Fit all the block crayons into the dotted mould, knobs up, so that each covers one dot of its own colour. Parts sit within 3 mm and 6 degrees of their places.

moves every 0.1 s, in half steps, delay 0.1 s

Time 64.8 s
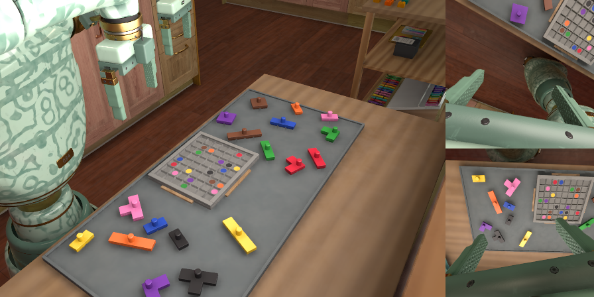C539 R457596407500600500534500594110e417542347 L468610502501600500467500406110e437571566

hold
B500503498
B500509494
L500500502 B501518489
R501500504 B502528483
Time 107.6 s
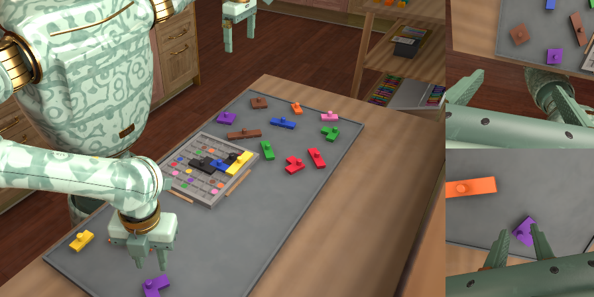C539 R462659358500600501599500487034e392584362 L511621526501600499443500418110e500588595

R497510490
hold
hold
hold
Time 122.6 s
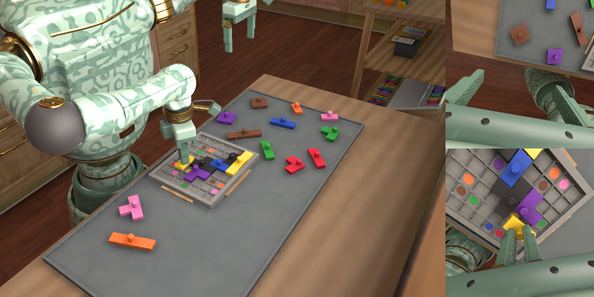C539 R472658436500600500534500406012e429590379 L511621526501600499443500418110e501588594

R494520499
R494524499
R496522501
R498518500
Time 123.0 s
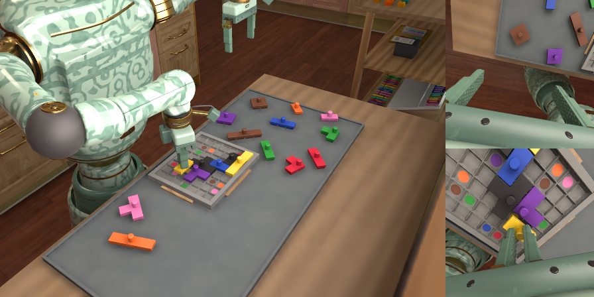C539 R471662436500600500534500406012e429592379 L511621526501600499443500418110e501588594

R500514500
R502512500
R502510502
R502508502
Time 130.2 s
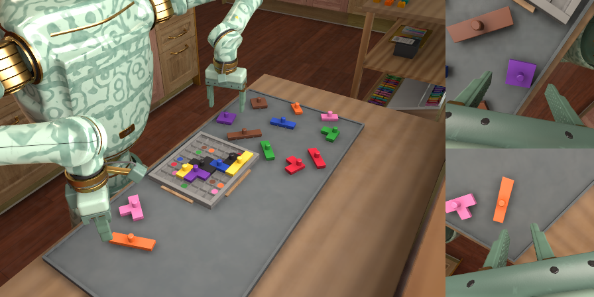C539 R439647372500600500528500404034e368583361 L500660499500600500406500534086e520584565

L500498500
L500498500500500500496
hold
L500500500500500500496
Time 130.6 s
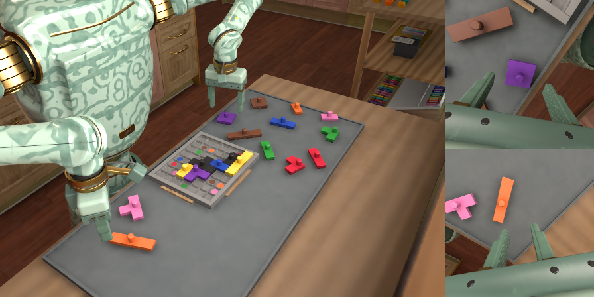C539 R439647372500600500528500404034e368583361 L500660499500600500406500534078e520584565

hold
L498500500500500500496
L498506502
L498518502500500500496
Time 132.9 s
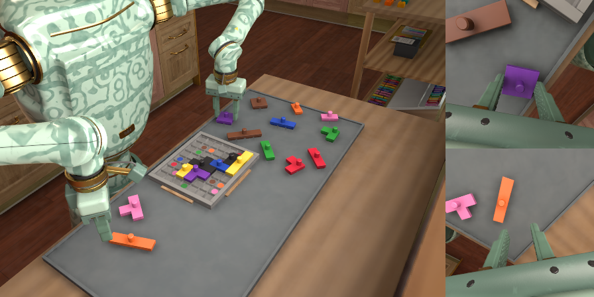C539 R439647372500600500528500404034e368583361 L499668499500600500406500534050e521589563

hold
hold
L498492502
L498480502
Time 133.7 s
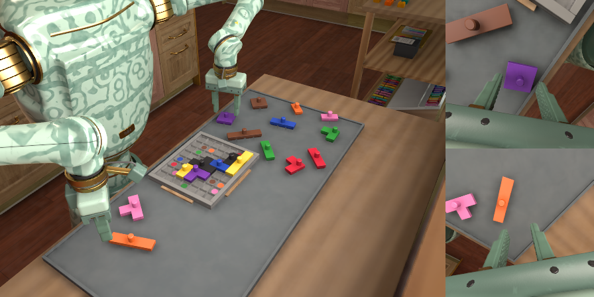C539 R439647372500600500528500404034e368583361 L499663499500600500406500534055e521586564

hold
L500498500
L500498502
hold
hold
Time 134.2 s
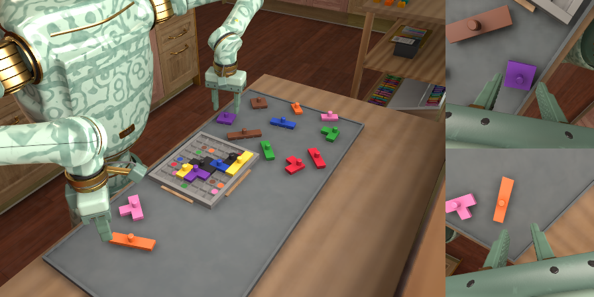C539 R439647372500600500528500404034e368583361 L499662499500600500406500534055e521586564

hold
L500510500500500500496
L500520498
L498526498500500500496
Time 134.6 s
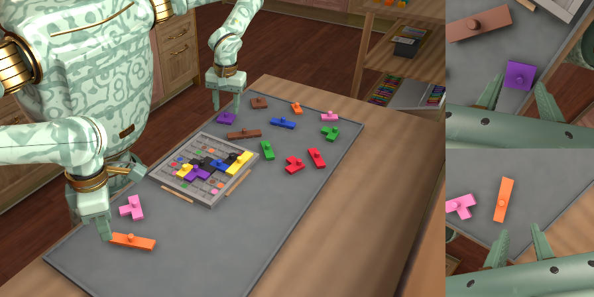C539 R439647372500600500528500404034e368583361 L499664499500600500406500534051e521586564

L498524500
L498518500498500500496
L500510502
L500504500500500500496
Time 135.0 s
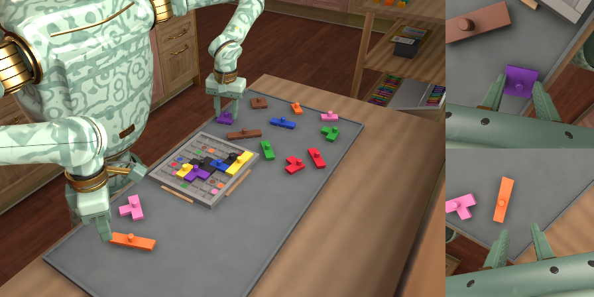C539 R439647372500600500528500404034e368583361 L499668499500600500406500534043e521589563

hold
L500504500500500500496
hold
L498504502500500500496
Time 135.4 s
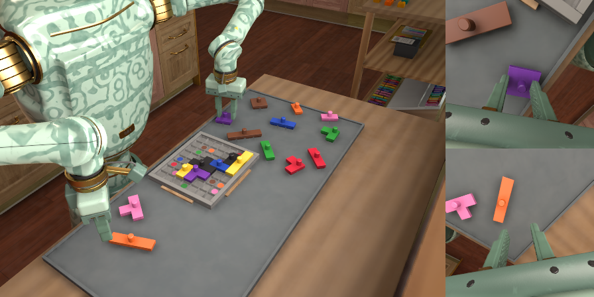C539 R439647372500600500528500404034e368583361 L500668499500600500406500534035e521589563

hold
L498504502500500502496
hold
L498504502502500502496
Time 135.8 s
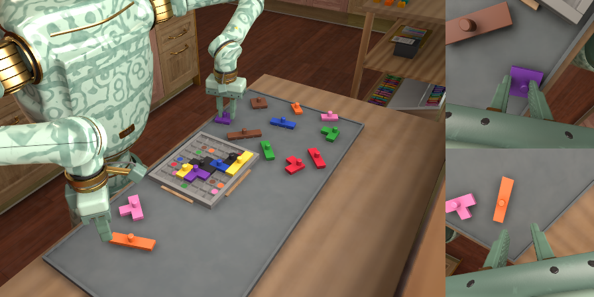C539 R439647372500600500528500404034e368583361 L500668498500600500406501534028e521589563

hold
L498504502500500500496
hold
L498504502500500502496
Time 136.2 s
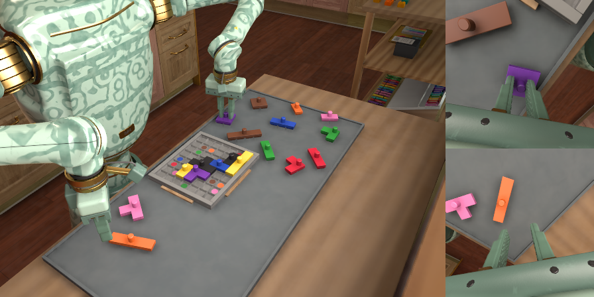C539 R439647372500600500528500404034e368583361 L499668499501600500406501534020e521589563

hold
L498504500500500502496
hold
L500500500500500500496
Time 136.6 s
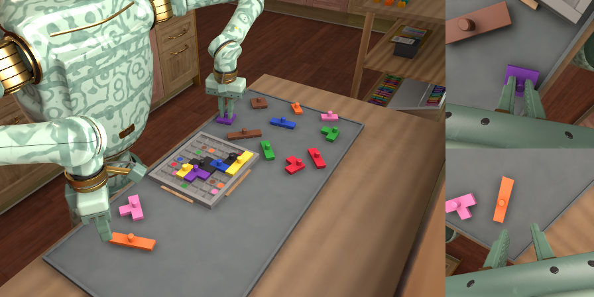C539 R439647372500600500528500404034e368583361 L499668499500600500406500534014e521589563

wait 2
L500500502500500500497
hold
L498496500
L498486500500500502500
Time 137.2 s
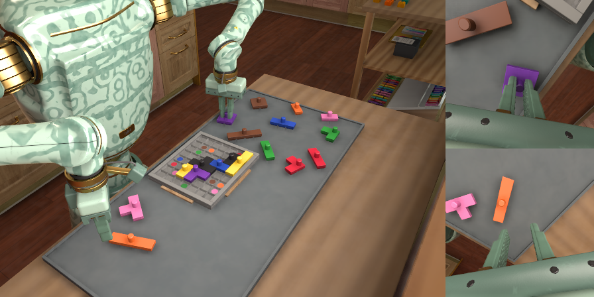C539 R439647372500600500528500404034e368583361 L500668499501600500406501534012e521589563

L500472500
L499458494
L498448484500502500500
L497446458502508500500
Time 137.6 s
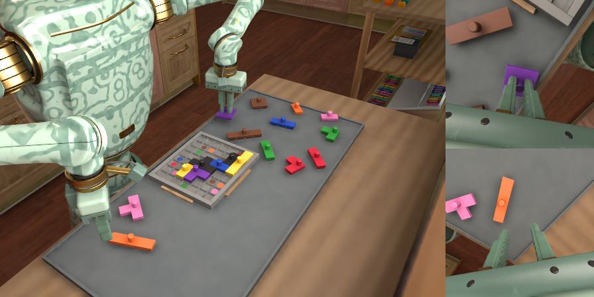C539 R439647372500600500528500404034e368583361 L499661498500600500406500534012e521586564

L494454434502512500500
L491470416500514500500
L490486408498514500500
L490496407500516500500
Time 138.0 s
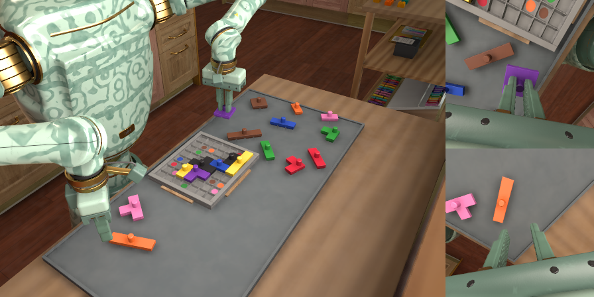C539 R439647372500600500528500404034e368583361 L498653484500600500409500542012e524579551

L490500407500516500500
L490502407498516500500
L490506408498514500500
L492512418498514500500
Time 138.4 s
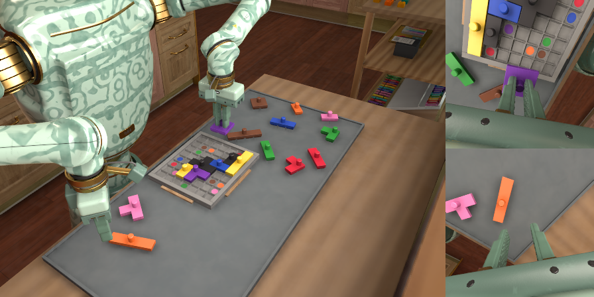C539 R439647372500600500528500404034e368583361 L496653464500600501414499552013e524578530

L493518432498512500500
L496518456498508500500
L497514476
L499508492
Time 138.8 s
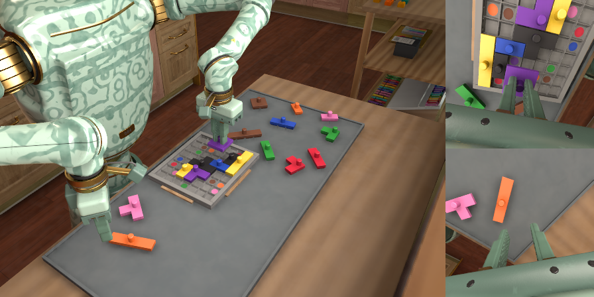C539 R439647372500600500528500404034e368583361 L495656452499600501418499558012e522581516

hold
hold
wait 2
L498508502
L497518504498498498500
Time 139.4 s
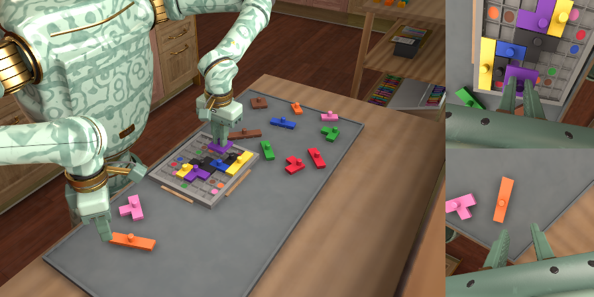C539 R439647372500600500528500404034e368583361 L495657451500600500418499558012e522582515

L497526504
L496528502
L498522500
L500516500
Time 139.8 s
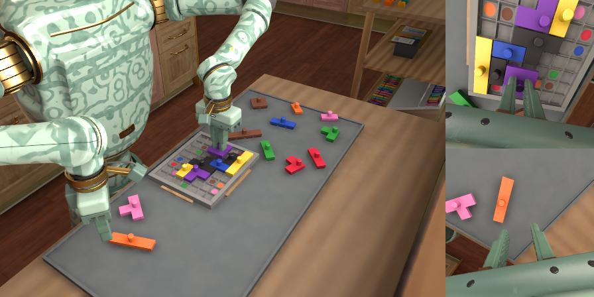C539 R439647372500600500528500404034e368583361 L494662452500600499418501557012e523585515

L500510498
L500508498
L500508498
L498510500
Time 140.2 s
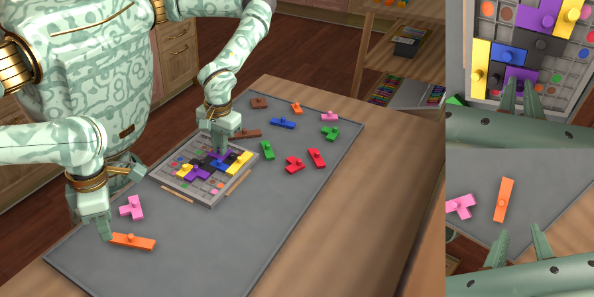C539 R439647372500600500528500404034e368583361 L494665451500600499418501557012e523587514

L498506500
hold
hold
L500504502502500502506
hold
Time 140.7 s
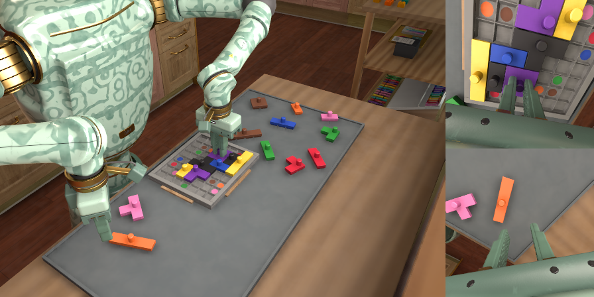C539 R439647372500600500528500404034e368583361 L494666451501600499418501557012e522588514

L500504500500500500500
hold
hold
hold
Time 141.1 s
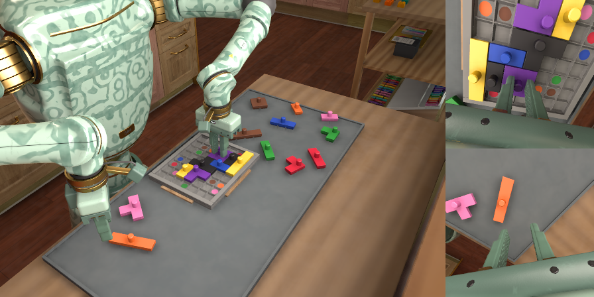C539 R439647372500600500528500404034e368583361 L494666451500600499418501557018e522588514

L502486500
L502468502
L511454505
L525454509500500500516
L559468517
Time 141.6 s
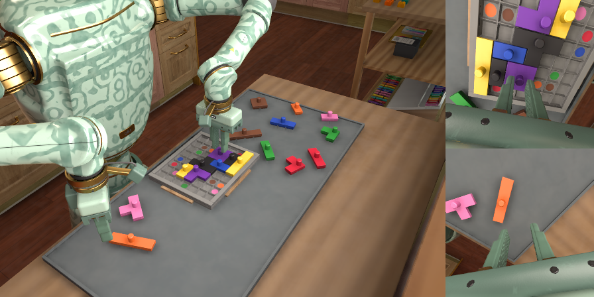C539 R439647372500600500528500404034e368583361 L495660451500600500418500557019e523585515

L588488525500498500500
L605498533
L609500534500498500500
L611500532500498500500
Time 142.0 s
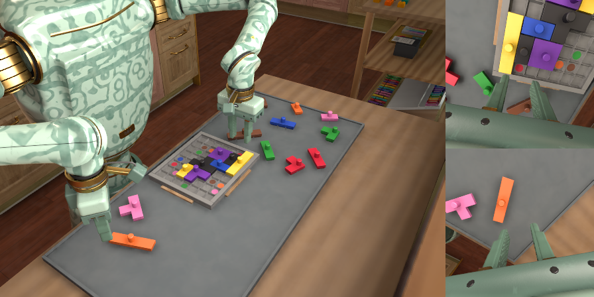C539 R439647372500600500528500404034e368583361 L511656456500600499417500556035e525584525

L611500532
L613500532500498498500
L611500534500496498500
L611500534
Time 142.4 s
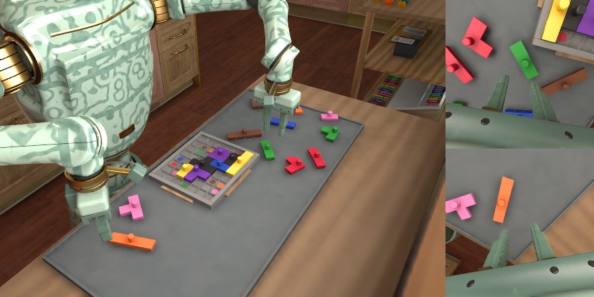C539 R439647372500600500528500404034e368583361 L535656463500600499417500555035e526587534

L613498532500498498500e501508496
L613502532500498498500
L611506530500498498500
L600516528500498498500
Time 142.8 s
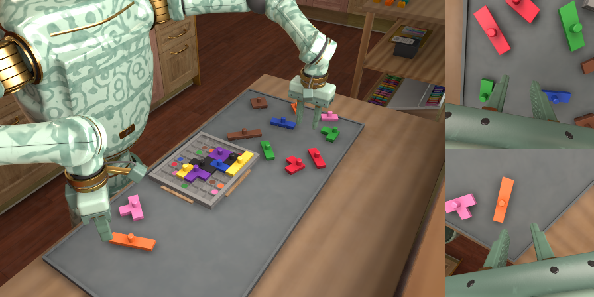C539 R439647372500600500528500404034e368583361 L558657470499600500416500554035e526590534

L583524522500498498500
L556524515
L529518508
L510510503
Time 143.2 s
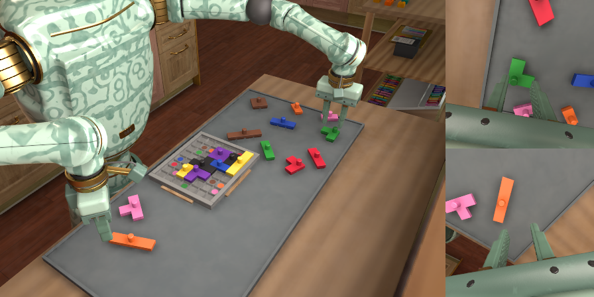C539 R439647372500600500528500404034e368583361 L575661476499600500415499553035e525595527

hold
L500500498
hold
hold
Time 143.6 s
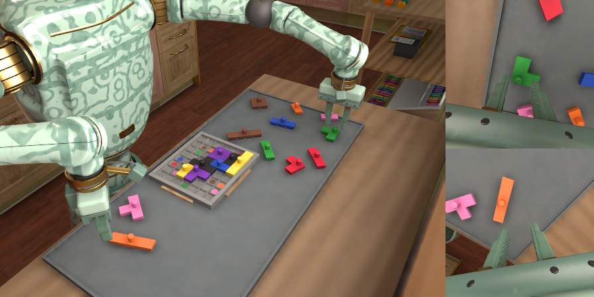C539 R439647372500600500528500404034e368583361 L577662476500600500415500553035e525596526

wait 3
L500496498
hold
L498498500
hold
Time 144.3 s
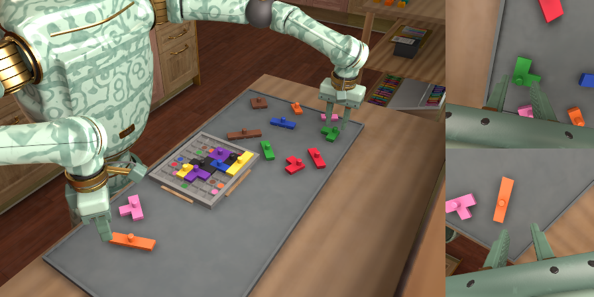C539 R439647372500600500528500404034e368583361 L577662476500600500415500553035e525596526

hold
L500508502500500500496
L500520502
L500526502500500500496
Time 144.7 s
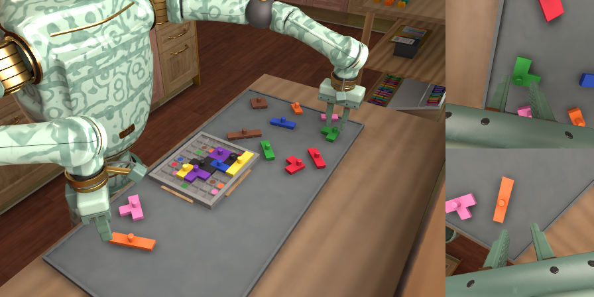C539 R439647372500600500528500404034e368583361 L577663476500600500415500553031e525597526

L500524502
L500518502500500500496
L500510500
L500506500500500500497
